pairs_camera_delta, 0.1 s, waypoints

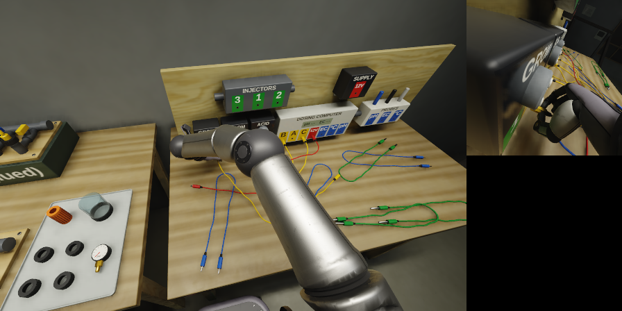R -64 0 734, -4 25 97, 100 -7 6, 2, tips 12 28 90, 15 46 92, 6 38 53, -9 37 46. Base. Head -12 48. Camera 601, 0 -67 -74

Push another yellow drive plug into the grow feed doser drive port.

position x=-3 y=-6 z=+5 rotation rx=+2.5 ry=+0.0 rz=+0.0 grip=-2 thumb thumb_x=+2 thumb_y=+11 thumb_z=-6 index index_x=+3 index_y=-13 index_z=-9 middle middle_x=+0 middle_y=+0 middle_z=+0 ring ring_x=+0 ring_y=-1 ring_z=+1 | base forward=+0 left=+0 turn_left=+0.0 | head pan=+0.7 tilt=-0.2
